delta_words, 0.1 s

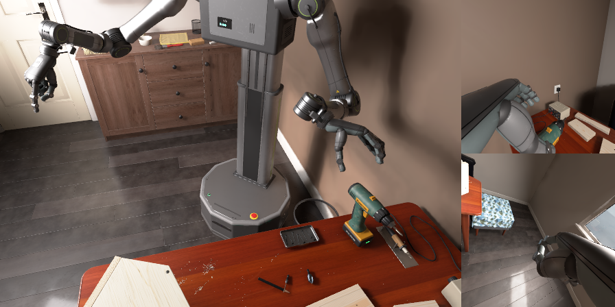R -685 593 1016, 0 100 0, -52 0 -85, 0, tips 39 93 112, 35 131 144, 6 48 76, -12 45 70, -27 44 65. L 408 634 700, 23 72 -66, -93 36 6, 93, tips 18 0 148, 25 -111 149, 5 -111 149, -15 -112 145, -33 -113 127. Camera 936, 0 65 76, 100 0 0

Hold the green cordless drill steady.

R right 0t500500500i500500500m500500500r500500500l500500500 L right 8 down 27 away 17 tipnear 6 ccw 11 close 1t500500499m500500500r500500500l500500500
